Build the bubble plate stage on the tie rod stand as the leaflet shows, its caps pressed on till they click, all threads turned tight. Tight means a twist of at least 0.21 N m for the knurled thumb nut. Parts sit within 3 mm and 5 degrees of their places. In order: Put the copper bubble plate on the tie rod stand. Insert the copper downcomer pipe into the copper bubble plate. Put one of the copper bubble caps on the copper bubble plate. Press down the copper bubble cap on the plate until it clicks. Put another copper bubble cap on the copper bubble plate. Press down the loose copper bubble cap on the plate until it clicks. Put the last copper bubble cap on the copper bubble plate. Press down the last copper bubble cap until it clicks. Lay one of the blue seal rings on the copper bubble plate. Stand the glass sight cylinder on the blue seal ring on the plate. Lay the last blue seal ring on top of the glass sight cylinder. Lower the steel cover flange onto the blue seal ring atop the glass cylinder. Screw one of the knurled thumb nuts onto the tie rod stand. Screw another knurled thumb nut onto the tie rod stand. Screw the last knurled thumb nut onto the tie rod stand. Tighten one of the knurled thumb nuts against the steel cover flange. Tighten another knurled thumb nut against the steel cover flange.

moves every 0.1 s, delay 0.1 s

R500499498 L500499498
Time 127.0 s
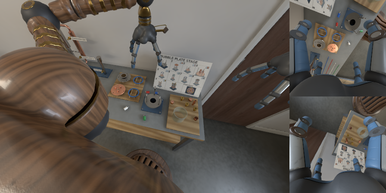C555 R636595323500600500421500562195t500390679i609500679m500609679r391500679e664540223 L503600393500600500579500439195t500610679i610500679m500390679r390500679e403543369

B500500505
B500500518
B500500535
B500500549
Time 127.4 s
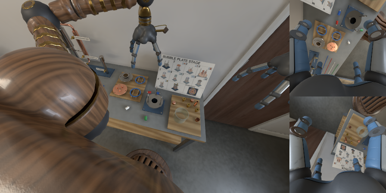C555 R636595323500600500421500562195t500390679i609500679m500609679r391500679e663540223 L503600393499600500579500439195t500610679i610500679m500390679r390500679e402543369

B500500559
B500500564
B500500563
B500500556
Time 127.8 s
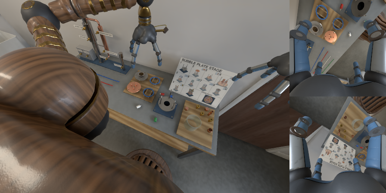C555 R636595323500600500421500562195t500390679i609500679m500609679r391500679e664540219 L503601393500600500579500439195t500610679i610500679m500390679r390500679e406543371

B500500545
B500500530
B500500514
hold
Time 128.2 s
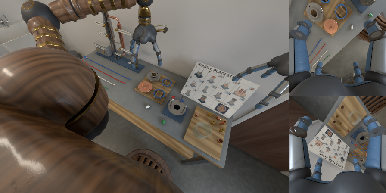C555 R636595323500600499421501562195t500390679i609500679m500609679r391500679e665540223 L504600393500600500579499439195t500610679i610500679m500390679r390500679e403543368

hold
hold
hold
hold
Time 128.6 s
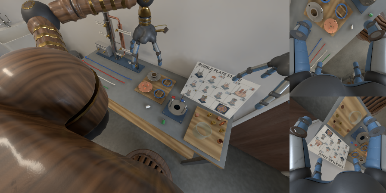C555 R636595323500600500421500562195t500390679i609500679m500609679r391500679e664540223 L503600393500600500579500439195t500610679i610500679m500390679r390500679e402543369

hold
hold
hold
R501499497500501500500t500505500i495500500m500495500r505500500 L500494499500503500500t500495500i495500500m500505500r505500500
R502502497500503500500t500511500i490500500m500490500r510500500 L500494501500507500500t500489500i489500500m500511500r511500500
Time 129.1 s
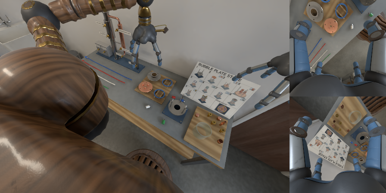C555 R636595323500600500421500562195t500390679i609500679m500609679r391500679e664540223 L503600393500600500579500439195t500610679i610500679m500390679r390500679e403543369

R504520496500504500500t500511500i489500500m500489500r511500500 L501512504500511500500t500489500i488500500m500512500r512500500
R506542494500504500500t500509500i489500500m500489500r511500500e506523495 L501535507500513500500t500491500i489500500m500511500r511500500
R508555494500504500500t500506500i489500500m500489500r511500500e506528495 L502549510500514500500t500494500i489500500m500511500r511500500
R508558494501504500500t500505500i489500500m500489500r511500500e506532494 L502554511501515500500t500495500i489500500m500511500r511500500e503531506
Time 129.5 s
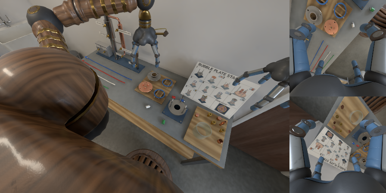C555 R638608321500600499425500566171t500404679i595500679m500595679r405500679e666548221 L504610396500600499567499425171t500596679i595500679m500405679r405500679e403552371

R508558493501504500500t500505500i489500500m500489500r511500500e505533494 L501555511501515500500t500494500i496500500m500504500r504500500
R508557492501505500500t500507500i489500500m500489500r511500500e504534494 L501555510501515500500t500493500i496500500m500504500r504500500
R507558493501505500500t500508500i489500500m500489500r511500500e503533496 L501555510501515499500t500499500i499500500m500501500r501500500e504519503
R507558493500505500500t500508500i489500500m500489500r511500500e501532497 L501555511501515499500t500496501i485500500m500515500r515500500e506535502
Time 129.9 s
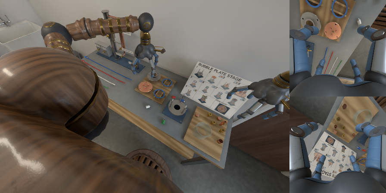C555 R641631319500600500429500571153t500410679i583500679m500583679r417500679e668559218 L504632401499600499550500413157t500589679i588500679m500412679r412500679e404562372

R508554493500504499500t500509500i489500500m500489500r511500500e500531498 L501555512501515500500t500501500i498500500m500501500r501500500e507542503
R507549495501504499500t500509500i489500500m500489500r511500500e499529498 L501556511501515500500t500497500i499500500m500501500r501500500e509534503
R504538496501503500500t500509500i488500500m500488500r512500500e499523499 L500551510501514500500t500497499i505500500m500495500r495500500e508527502
R502526497501502500500t500509500i488500500m500488500r512500500 L501544509501513499500e507522501
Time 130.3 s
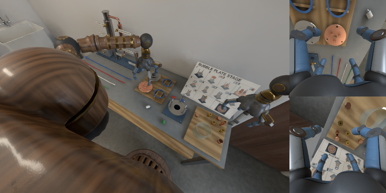C555 R645656317500600500434500575128t500422679i570500679m500570679r430500679e668572216 L505657406499600499528499404150t500588679i582500679m500418679r418500679e407577373

R500518498t500509500i488500500m500488500r512500500 L501535505501510499500
R500511498t500511500i487500500m500488500r513500500 L500525501501506500500
R499505499t500512500i487500500m500487500r513500500 L499516499
Rt500512500i487500500m500487500r513500500 L500510499
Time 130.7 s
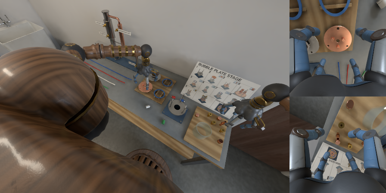C555 R645665316500600500436500577098t500436679i553500679m500554679r447500679e668578215 L505675409500600500512500401149t500584679i584500679m500416679r416500679e409586373

R500499499t500513500i487500500m500487500r513500500 L500505498
Rt500513499i487500499m500487499r513500499
Rt500513499i487500499m500487499r513500499
Rt500513500i488500500m500488500r512500500
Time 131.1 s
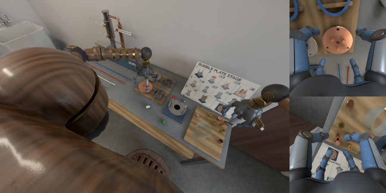C555 R645665317500600500436500577066t500452679i537500679m500538679r463500679e668578215 L505677409500600500512500401149t500584679i584500679m500416679r416500679e409587373

Rt500512500i495500500m500495500r505500500
Rt500512500i496500500m500495500r504500500
Rt500503499i494500498m500494498r506500498
Rt500510495i480500491m500480491r520500491
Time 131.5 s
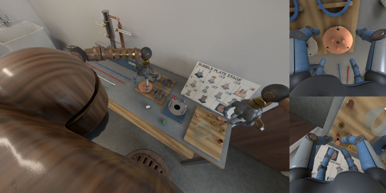C555 R645665317500600500436500577044t500466679i530500679m500530679r470500679e668578215 L505677409500600500512500401149t500584679i584500679m500416679r416500679e409587373

Rt500504500i499500500m500499500r501500500
Rt500506498i494500497m500494497r506500497
Rt500512495i486500492m500486492r514500492 L500498499
R500499498t500499502i507500503m500507503r493500503
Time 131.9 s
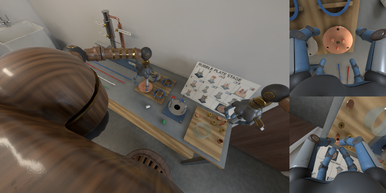C555 R645665317500600500436500577028t500473677i521500676m500521676r479500676e668578215 L505677409500600500513500401149t500584679i584500679m500416679r416500679e409587373

Rt500500501i501500501m500501501r499500501 L500498498
Rt500493505i515500507m500514507r486500507
hold
Rt500497502i507500503
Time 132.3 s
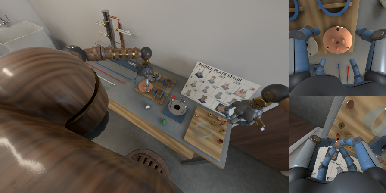C555 R645665316500600500436500577026t500475677i520500676m500520676r480500676e668578215 L505676409500600500513500401149t500584679i584500679m500416679r416500679e409586373

Rt500499500 L499505499
L499515499500501500500
Rr499500500 L499522499e505511500
L499525499e506512500
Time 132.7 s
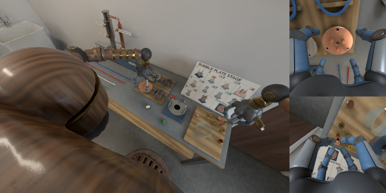C555 R645665317500600500436500577035t500472679i527500679m500527679r473500679e668578215 L505680409500600500512500401149t500584679i584500679m500416679r416500679e409588373

L499523499e505513499
L500517499e504512499
L500510498e504508500
Le503502501
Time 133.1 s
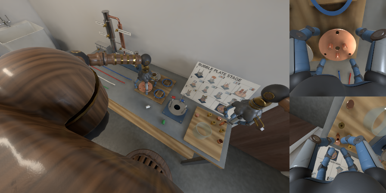C555 R645665316500600500436500577035t500472679i527500679m500527679r472500679e668578215 L505691409500600500512500401149t500584679i584500679m500416679r416500679e411594372

L500499499
hold
hold
Lt500492500i495500500m500504500r505500500
Lt500487500i490500500m500510500r510500500
